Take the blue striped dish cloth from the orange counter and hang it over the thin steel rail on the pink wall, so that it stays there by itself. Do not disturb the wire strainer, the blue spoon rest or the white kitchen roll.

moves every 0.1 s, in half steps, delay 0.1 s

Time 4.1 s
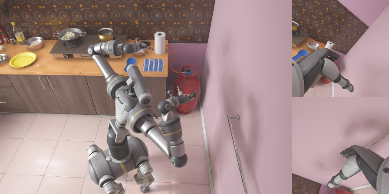C545 R554723484525505597595518474081t513490603i518589604m503590605r489590602l476588586e538780404 L503725606594533509513489402081t513510603i518411604m503411605r489410602l476412586e395731607

hold
E509500
E529500
E548500
E553500
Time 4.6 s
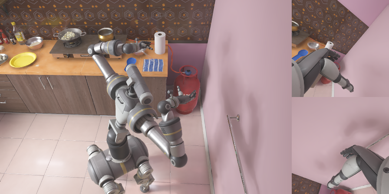C545 R554723484525505597595518474081t513490603i518589604m503590605r489590602l476588586e538780404 L503725606594533509513489402081t513510603i518411604m503411605r489410602l476412586e395731607

E538500
hold
hold
hold
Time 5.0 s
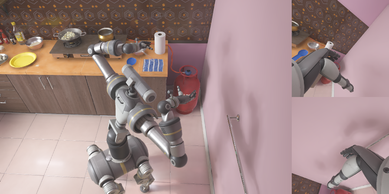C545 R554723484525505597595518474081t513490603i518589604m503590605r489590602l476588586e538780404 L503725606594533509513489402081t513510603i518411604m503411605r489410602l476412586e395731607

hold
hold
hold
R502504501502498504500t500502501i500498501m500498500r500498500l500499501 L499504506501500503500t500498501i500502501m500502500r500502500l500501501
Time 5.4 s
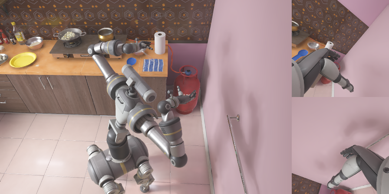C545 R554723484525505597595518474081t513490603i518589604m503590605r489590602l476588586e538780404 L503725606594533509513489402081t513510603i518411604m503411605r489410602l476412586e395731607

R504508505506494510500t500505501i500495501m500494500r500495500l500496502 L495510513502502508500t500495501i500505501m500506500r500506500l500504502
R507512508509490517500t500508501i500492501m500491500r500492500l500494503 L491520523504502516500t500492501i500508501m500509500r500509500l500506503
R510518510515486522500t500510500i500490500m500490500r500490500l500493503 L489528531506504522500t500490500i500510500m500510500r500510500l500507503
R512522511517484526500t500510500i500490500m500490500r500489500l500495503 L488534537508504526500t500490500i500510500m500510500r500510500l500505503
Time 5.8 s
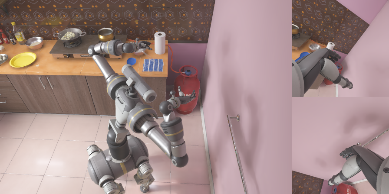C545 R554724485520502598594528481073t513497605i518581606m503582605r490583602l476583588e540782406 L501729610591541509513492401073t513503605i518419606m503418605r489418602l476417588e395733608

R511522513516482528500t500510500i500490500m500490500r500489500l501494503 L489536540508504526500t500496500i500501500m500501500r500505500l500505502
R511522513515482530500t500510500i500495500m500497500r500494500l501493502 L486536540508504526500t500482500i500508501m500506500r500505500l500506502
R511522513517484531500t500501500i500500499r500499500 L486534540508506526500t500497500i500503500m500503500r500502500
R511524513518484529500t500501500i500499500m500498500r500499500l500496500 L486536540510506527500m500504500r500502500
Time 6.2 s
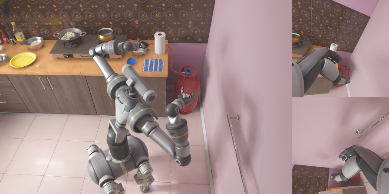C545 R557730488506491599586551499051t513509604i518571605m503573605r490572602l478572593e546792412 L498738619581558508509501400048t513488605i518428606m503427605r490426602l477425591e394742614

R511524513518482529500t500511499i500494500m500496500l499500499 L488538541510504527500t500505500i500500499
R511522513515484530500t501524496i500487499m500493499l499502499 L489538540508504526500t500502500
R511522513515484530500t500498500i500501500m500499500r500499500 L487540539508506526500
R509522512515484530500i500505500 L486540540508506526500
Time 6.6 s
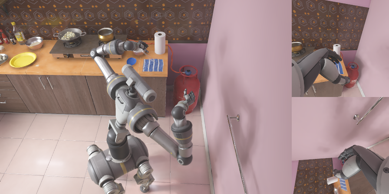C545 R559733490498480598574566514030t513523603i518563605m503568605r490571602l478569593e549799417 L495745627570571509505508400053t513493605i518428605m503428605r490427602l477426592e395747618

R511522513517484531500 L488542541510506527500
R511522513517486531500 L486542540511506525500
R509522512514486531500 L486544540509508524500
R508524514514486531500 L486544540509508524500
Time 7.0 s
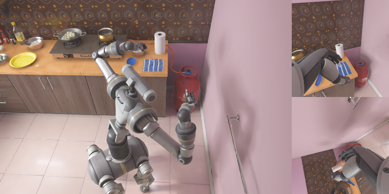C545 R561738493493466594552579533048t513509604i518570605m503570605r490570602l478569593e551810424 L491756637554583512496516401053t513493605i518428605m503428605r490427602l477426592e396758623

R508524514514486531500 L486546540511508525500
R508522514514486531500 L488548541511508525500e498538508
R508520514514486531500 L488552541511510525500
R507522511513486533500 L484554539512512523500
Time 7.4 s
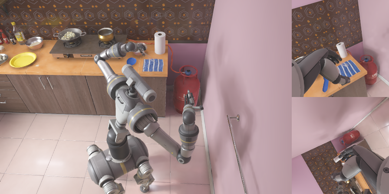C545 R562742496493456589531584544048t513509604i518570605m503570605r490570602l478569593e550816428 L489765645541590515488522403053t513493605i518428605m503428605r490427602l477426592e397766626

R507522511513486533500 L482558538510514522500
R508522514513486533500 L483562541510516519500
R510522515513488533500 L485566542509518517500
R508522514511488532500e490534529 L485568538511520513500
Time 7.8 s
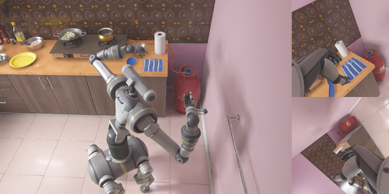C545 R564747498496446584505584555048t513509604i518570605m503570605r490570602l478569593e549824433 L485778653529594518473526407053t513493605i518428605m503428605r490427602l477426592e388761619

R506520513511488532500 L485570533510522510500
R506520513513486533500 L487572534506522510500
R506520513512486535500 L487572534504520509500
R508522514510488534500 L490572533504518509500
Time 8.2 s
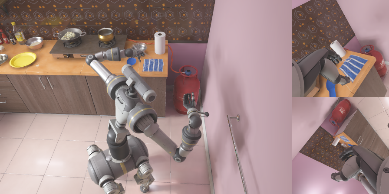C545 R566751501503438578479576561049t513509604i518570605m503570605r490570602l478569593e546832439 L482793661524595519456528415053t513493605i518428605m503428605r490427602l477426592e384758613

R506520513510488534500 L492572534501516510500
R506520513510488534500 L493572535500514512500e512514516
R506520513510486534500 L495572536498514511500
R506520513510486534500 L499572537496512511500
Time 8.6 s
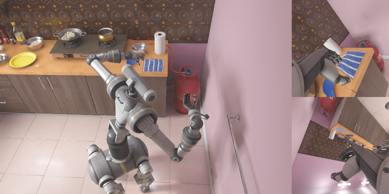C545 R568756504513433573453561564049t513509604i518570605m503570605r490570602l478569593e541839444 L480811669518597517443525422053t513493605i518428605m503428605r490427602l477426592e385760616

R506518513510488534500 L499572537493508512500
R506520513510488534500 L502572536490504513500
R506520513509488533500 L506570538490502513500
R507518511509488533500 L508568537488498514500
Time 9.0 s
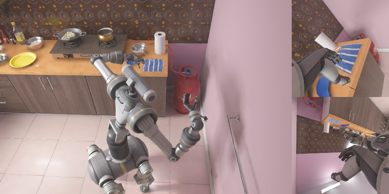C545 R569759506522432570436544563049t513509604i518570605m503570605r490570602l478569593e538843446 L480825676511599511438515423053t513493605i518428605m503428605r490427602l477426592e390763621

R506516510510488531500 L508562535486496513500
R504514509508492523500 L507548527490496510500
R502508504504494514500 L506530517493498508500
R502502501501498505500 L502512508
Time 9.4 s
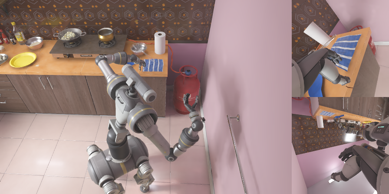C545 R571763508531434569424526559049t513509604i518570605m503570605r490570602l478569593e533847449 L481837683501600502439503421053t513493605i518428605m503428605r490427602l477426592e399772628

hold
R499500502500500500500
hold
L502502501
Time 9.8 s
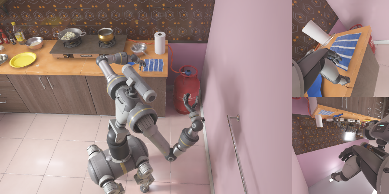C545 R571763509531434568423525559049t513509604i518570605m503570605r490570602l478569593e533847449 L481837683501600502439502421053t513493605i518428605m503428605r490427602l477426592e399773628

L507508508
L512514519
L518522529498498499500
L521528535
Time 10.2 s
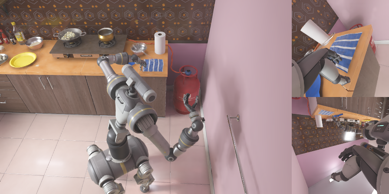C545 R571763509531434569423525559049t513509604i518570605m503570605r490570602l478569593e533847449 L483840687501600501439502420053t513493605i518428605m503428605r490427602l477426592e402777630

L523530536
L521528535
L519522532
L514518524
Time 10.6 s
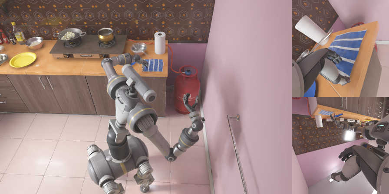C545 R571763509531434569423525559049t513509604i518570605m503570605r490570602l478569593e533847449 L487846693501600501440502420053t513493605i518428605m503428605r490427602l477426592e407783633

L508510514
hold
hold
hold
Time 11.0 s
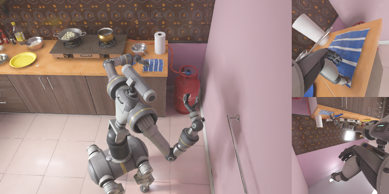C545 R571763509531434569423525559049t513509604i518570605m503570605r490570602l478569593e533847449 L489847696502600501440502420053t513493605i518428605m503428605r490427602l477426592e410787634

L500502500
L500506500
L500510500
L500512500
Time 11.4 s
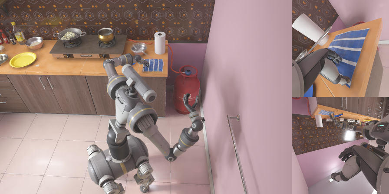C545 R571763509531434569423525559049t513509604i518570605m503570605r490570602l478569593e533847449 L489848696501600501440502420053t513493605i518428605m503428605r490427602l477426592e410787634

L500512500
L500512500
L500512500
L501512498
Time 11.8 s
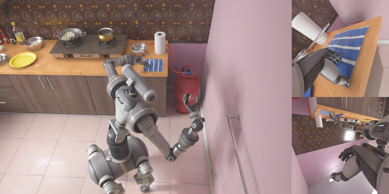C545 R571763509531434568423525559049t513509604i518570605m503570605r490570602l478569593e533847449 L489850696502600501440502420053t513494605i518428605m503428605r490427602l477426592e411787634

R500502500 L501518498
R501500503 L500500500
hold
hold
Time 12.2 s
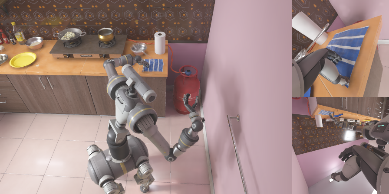C545 R571763509531434569423525559049t513509604i518570605m503570605r490570602l478569593e533847449 L489850696501600501440501420053t512493605i518428605m503428605r490427602l477426592e411788634

hold
hold
R500500500
Lt500497500i500504500m500503500r500503500l500504500
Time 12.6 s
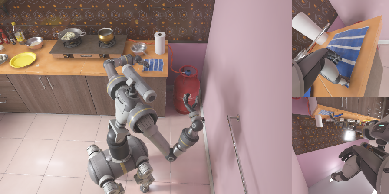C545 R571763509531434569423525559049t513509604i518570605m503570605r490570602l478569593e533847449 L489850696501600501440502420053t512494605i518428605m503428605r490427602l477426592e411788634

Lt500495500i500506500m500505500r500505500l500506500
L500502500m500505500r500505500l500505500
Lt500496500i500505500m500505500r500505500l500505500
L500506500t500496500i500505500m500505500r500505500l500505500
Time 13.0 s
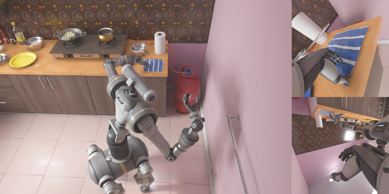C545 R571763508531434568423525559049t513509604i518570605m503570605r490570602l478569593e533847449 L489850696501600501440502420043t512490605i518435605m503433605r490433602l477433592e411787634

L500508500t500496500i500505500m500505500r500505500l500505500
L500510500t500495500i500505500m500505500r500505500l500505500
L500512500i500504500m500505500r500505500l500505500
Lt500495500i500504500m500505500r500505500l500505500
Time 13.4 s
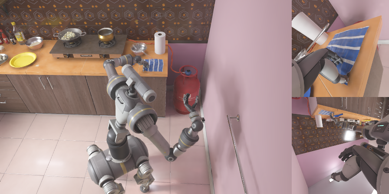C545 R571763508531434568423525559049t513509604i518570605m503570605r490570602l478569593e533847449 L489850696502600501440502420036t512489605i518441605m503440605r490439602l477439592e411788634

Lt501494500i500504500m500505500r500505500l500505500
Li500504500m500505500r500505500l500505500
Lt501494500i500504500m500505500r500505500l500505500
L502510501t501493500i500504500m500505500r500505500l500505500
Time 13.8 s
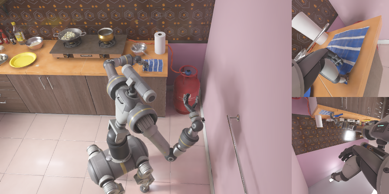C545 R571763508531434568423525559049t513509604i518570605m503570605r490570602l478569593e533847449 L489850696501600501440502420029t512487605i518446605m504446605r490446602l477446592e411788634

Li500504500m500505500r500505500l500505500
L502508501t501493500i500504500m500505500r500505500l500505500
L500508500500500500500t501492500i500505500m500505500r500505500l500505500
Lt501492500i500505500m500505500r500505500l500505500
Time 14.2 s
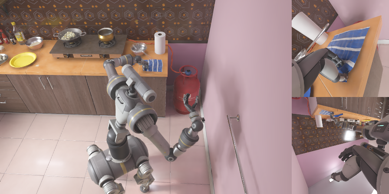C545 R571763508531434568423525559049t513509604i518570605m503570605r490570602l478569593e533847449 L489850696501600501440501420020t512483605i518450605m504451606r490451602l477451592e411788634

Lt501492500i500505500m500506500r500505500l500505500
Lt500492500i500505500m500506500r500505500l500505500
Lt500492500i500505500m500506500r500506500l500505500
Lt500492500i500505499m500505500r500505500
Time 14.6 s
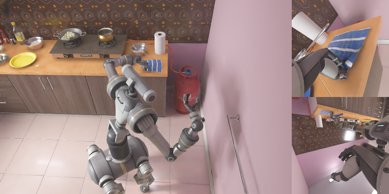C545 R571763508531434568423525559049t513509604i518570605m503570605r490570602l478569593e533847449 L489850696501600501440501420005t512475605i518456606m504458606r490457603l476458592e411788634

L501510503t501492499i500505498
Lt501491499
L500510500t501489497i500503499m500503498
Lt503474490i498510495m501506496
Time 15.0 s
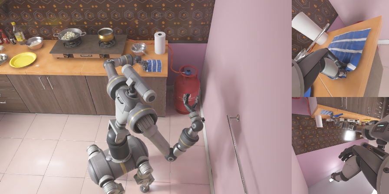C545 R571763508531434568423525559049t513509604i518570605m503570605r490570602l478569593e533847449 L489850696501600501440502420000t512472606i518461604m503461606r490461602l477460592e411788634

Lt506462479i497518490m501510493
Lt507459475i496520488m501512493
hold
hold
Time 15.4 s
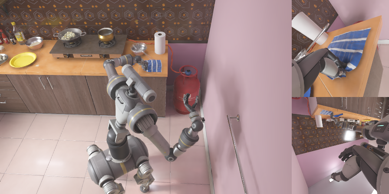C545 R571763508531434568423525559049t513509604i518570605m503570605r490570602l478569593e533847449 L489850696501600501440502420000t512469605i518461605m504461605r490461602l477460592e411788634

hold
Li497521488
L500500500
L500492500
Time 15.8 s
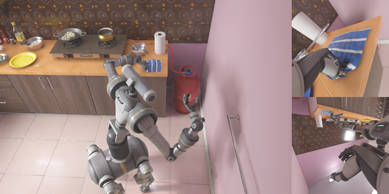C545 R571763508531434568423525559049t513509604i518570605m503570605r490570602l478569593e533847449 L489850696501600501440502420000t511469605i518461605m503461605r490461602l477460592e411788634

L500484500
L495470493504502498500t507460476
L490460485507504495500
L482460471513508489500
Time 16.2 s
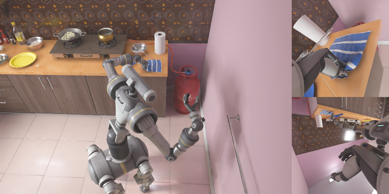C545 R571762509531434568423525559049t513509604i518570605m503570605r490570602l478569593e533847449 L488846695502600503439504421000t511469605i518461605m503461606r490461602l477460592e409786634

L479464460517510487500
L477472459517510487500
L482480467513510489500
L490492481506506494500
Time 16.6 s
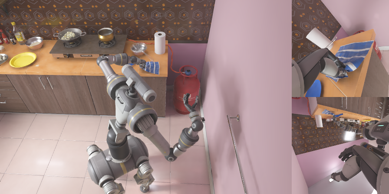C545 R571762508531434568423525559049t513509604i518570605m503570605r490570602l478569593e533847449 L484838688512598514435518426000t511469605i518460605m503461606r490461602l477460592e400774629

L497498494
hold
hold
R500502504501496503500 L501496491501502498500
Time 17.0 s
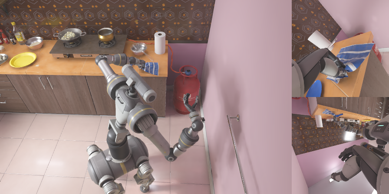C545 R571763509531434568423525559049t513509604i518570605m503570605r490570602l478569593e533847449 L484837686514598515434520428000t511469605i518460605m503461606r490461602l477460592e398771627

R499504509503490506500 L502488480501506498500
R500508516505482515500 L504476465502512497500
R498512524507476520500 L507466453501516494500
R497514529509472521500 L511460446502518492500
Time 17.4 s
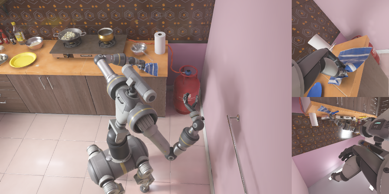C545 R571764511529434570416518552049t513509604i518570605m503570605r490570602l478569593e533848451 L484834680517597515430523432000t511469605i518460605m503461606r490461602l477460592e396768626

R497514529509472521500 L516456445505516491500
R499514530508472523500 L518456446505516491500
R499514530507470525500 L518454448502516492500
R499514530508470523500 L521452452502514492500
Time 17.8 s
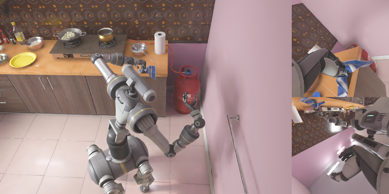C545 R570767518525435571406500533049t513509604i518570605m503570605r490570602l478569593e533850458 L488824669525596516424529442000t511469605i518460605m503461606r490461602l477460592e392762621

R499514530508470523500 L525452452504512493500e486494488
R497512529508472526500 L526450455505510491500
R497512529508472526500 L528452456503510490500
R498514531507472525500 L529450459504510493500
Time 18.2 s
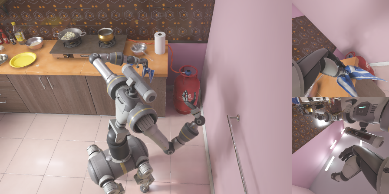C545 R569769524521435572403481512049t513509604i518570605m503570605r490570602l478569593e531852465 L493814659532593516421535450000t511469605i518460605m503461606r490461602l477460592e389759618

R499514530508472523500 L530450460504510493500
R497514529508472523500 L530450460502510492500
R497514529507470525500e493504517 L532448461503508490500
R499514530507470525500e495502504 L534448462505508491500
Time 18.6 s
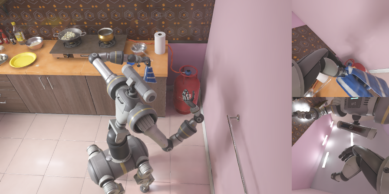C545 R569773531517434573408462487049t513509604i518570605m503570605r490570602l478569593e528854473 L501801649539591516420542457000t511469605i518460605m503461606r490461602l477460592e389759618

R499514530507472525500e498500499 L535448463505508491500
R496512530507472525500e496502502 L534450465504506493500
R497514529506472526500e499502502 L534450462502506492500
R499514530507472525500e500502504 L534448462502506492500
